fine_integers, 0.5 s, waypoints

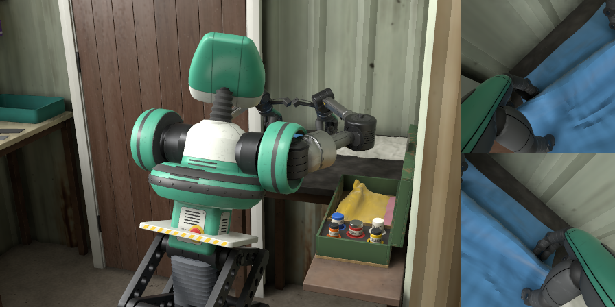R 749 -113 795, -1 0 -100, 99 14 -1, 53, tips 15 13 124, 24 81 126, 6 81 125, -10 40 66, -21 39 60. L 732 75 796, -1 0 -100, -100 0 1, 54, tips 15 -13 124, 24 -80 125, 6 -83 125, -10 -40 66, -21 -39 59. Base. Camera -1193 -708 1487, 84 43 -34, 44 -90 -3
74912,-11339,79544,-20523,-23726,123,5305,1508,1311,12443,2386,8119,12553,598,8112,12507,-972,4013,6624,-2095,3909,5977,73153,7525,79557,22125,-22236,-91,5358,1508,-1310,12419,2358,-8010,12513,638,-8326,12524,-999,-3984,6600,-2132,-3900,5921,0,0,0

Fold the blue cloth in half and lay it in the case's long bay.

75377,-11276,79406,-20488,-23702,167,3750,1519,2057,12444,2394,7141,12562,600,7306,12521,-977,4011,6631,-2072,3912,5986,73718,7614,79484,22114,-22192,-146,3888,1516,-1985,12420,2359,-7202,12516,583,-7526,12513,-1005,-3984,6614,-2107,-3903,5925,-6,0,-2
